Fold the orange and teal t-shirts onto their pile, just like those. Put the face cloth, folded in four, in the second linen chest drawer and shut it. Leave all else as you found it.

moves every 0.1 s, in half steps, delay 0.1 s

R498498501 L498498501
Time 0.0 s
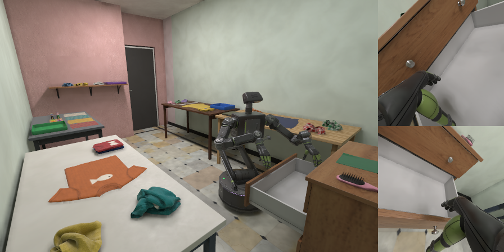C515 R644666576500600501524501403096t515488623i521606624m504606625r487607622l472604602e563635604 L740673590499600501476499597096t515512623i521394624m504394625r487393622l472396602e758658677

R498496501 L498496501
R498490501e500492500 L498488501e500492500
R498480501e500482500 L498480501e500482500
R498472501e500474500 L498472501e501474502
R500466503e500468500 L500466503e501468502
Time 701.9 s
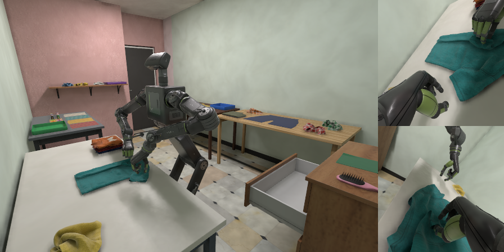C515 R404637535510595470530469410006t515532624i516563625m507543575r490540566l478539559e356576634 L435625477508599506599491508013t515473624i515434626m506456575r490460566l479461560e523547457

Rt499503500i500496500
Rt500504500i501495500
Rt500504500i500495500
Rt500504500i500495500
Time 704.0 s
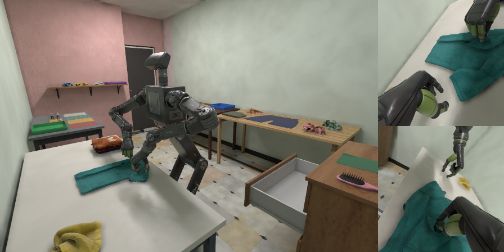C515 R405632530502600493529493405000t514542624i517552626m507544566r491540558l479540553e350571616 L435625477508599506599491508013t515473624i515434626m506456575r490460566l479461560e523547457

R512506466537506510500m500501498r500501499l500501499
R512512466534506510500
R511518467530506508500r500501499
R510522470528506507500r499501499
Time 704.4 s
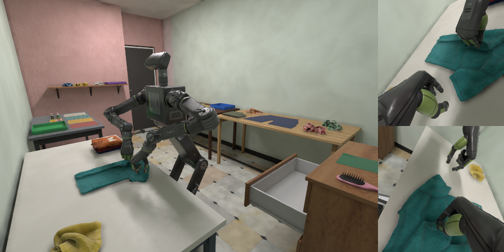C515 R407634524495598520525521405000t514543624i516552626m507545563r490541557l478541551e352569593 L435625477508599506599491508013t515473624i515434626m506456575r490460566l479461560e523547457

R508524474522504506500r499501499
R507514485514502505500r500501499
R502504496
hold
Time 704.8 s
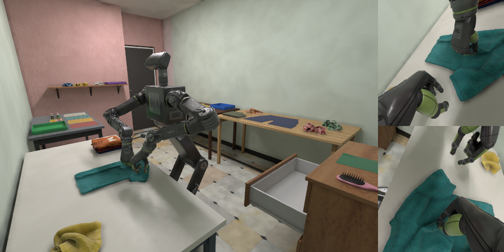C515 R409638519491593537521538410000t514543624i516552626m507545563r490542556l478542551e357569580 L435625477508599506599491508013t515473624i515434626m506456575r490460566l479461560e523547457

hold
hold
R502498499
R504500495t505529485i506470484m500500502r500500502l500500501
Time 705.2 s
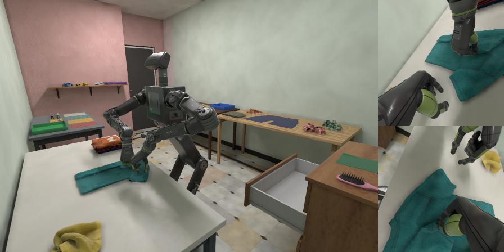C515 R408638519491593537521538410000t514543624i516552626m507545563r490543556l478542551e357569580 L435625477508599506599491507013t515473624i515434626m506456575r490460566l479461560e523547457

R505500494t503508495i502490495m500499506r500499503l501497503
R505498494t502491500i499508500m500497508r500498508l501498507
R505498494t501489500i498511499m500499508r500499505l500499504
R504498495t502488501i498512500m500501506l500500503
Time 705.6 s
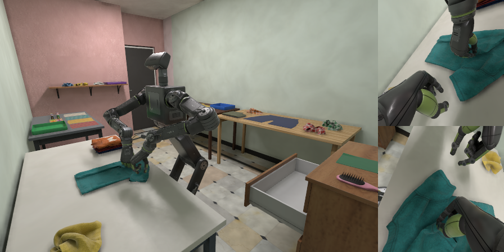C515 R409638517491593537521538410000t513541623i517553625m507543568r490541560l479539555e358569578 L435625477508599506599491508013t515473624i515434626m506456575r490460566l479461560e523547457

Rt500494500i499506500r500500502l500500502
R500498500t500499500i500501500
Ri500499500r500500502l500500502
Rr500500502
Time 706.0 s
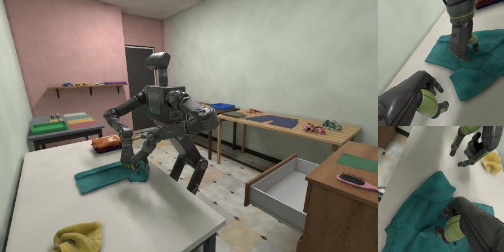C515 R410638516491593537521538410008t515531624i515563625m507544574r490541564l478539558e359570578 L435625477508599506599491508013t515473624i515434626m506456575r490460566l479461560e523547457

hold
Rr500499501
Rt500496500i500504500l501500500
R501490502497500500500 L501498504500506500500
R500482500493498498500 L502498506501512502500
R497476500493498498500 L503498508500514503500
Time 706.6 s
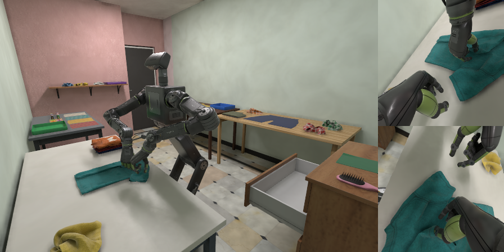C515 R410638516491593537521538410010t515529624i515564625m507544574r490540566l479539559e359569578 L435625477508599506599491507013t515473624i515434626m506456575r490460566l479461560e523547457

R494476499493498498500 L501498509500516503500
R494476495492498499500 L501498509500518503500
R491476491492498499500 L501498509498518501500
R489476488490496500500 L503500510498518501500
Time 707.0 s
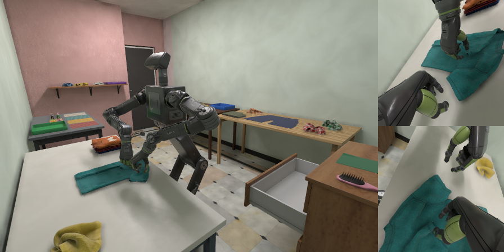C515 R409633514493595531523532408013t515527624i515566625m507544574r490540566l479539559e357568580 L435625479507600505600493494013t515473624i515434626m506456575r490460566l479461560e524547457

R486478488488494501500 L503500510500520503500
R483478483488492504500 L503500510498522504500
R474478474485490506500e492480499 L503500510498522504500
R464478464484488509500 L501500512500524503500
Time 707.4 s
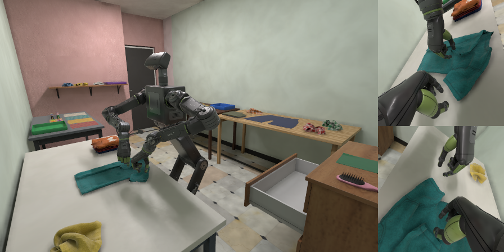C515 R406629511490597523526525407013t515527624i515566625m507544574r490540566l479539559e355565581 L436626480506600503598495479013t515473624i515434626m506456575r490460566l479461560e524546457

R458480459484486509500 L501500512500524503500
R450480452483486510500 L501502512500524503500
R445480449483488510500 L501502512498526504500
R443482445483488510500 L501502512498526504500
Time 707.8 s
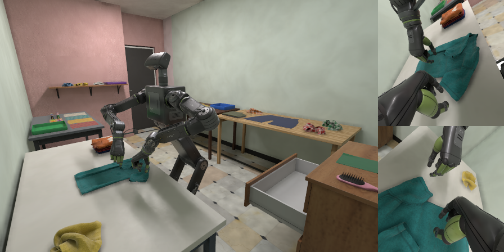C515 R397625501482598510534515407013t515527624i515566625m507544574r490540566l479539559e353561581 L436626482504600502593497462013t515473624i515434626m506456575r490460566l479461560e523547457

R445484446481486509500 L501502512500524503500
R447488447481486509500 L501502512500524503500
R449492451483488510500e502488489 L501504512498524504500
R457496455487488509500 L501506512498524504500
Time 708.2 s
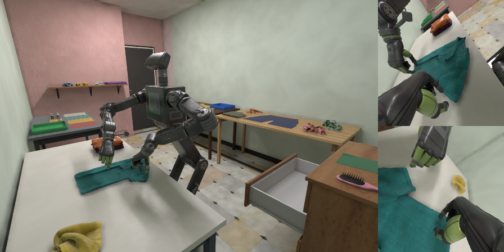C515 R386622489476597497541507409013t515527624i515566625m507544574r490540566l479539559e353559580 L436627483501600501585499448013t515473624i515434626m506456575r490460566l479461560e522548456

R463500460489488508500 L501508512497522502500e484506495
R467508462490490507500 L500510510497522502500
R470516465492492506500 L500510510495522504500
R474522467493492508500 L501512512497520502500
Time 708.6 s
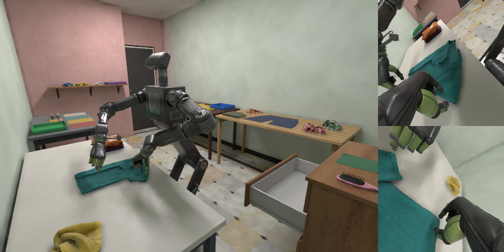C515 R375623478470594485550502413013t515527624i515566625m507544574r490540566l479539559e355558576 L436629485498600498573500432013t515473624i515434626m506456575r490460566l479461560e519550456

R473524470493492508500 L500514510497518502500
R477528472495492506500 L499514508497518502500
R480532475495492506500 L500514510497518502500
R481532477495494506500 L500514510497516502500
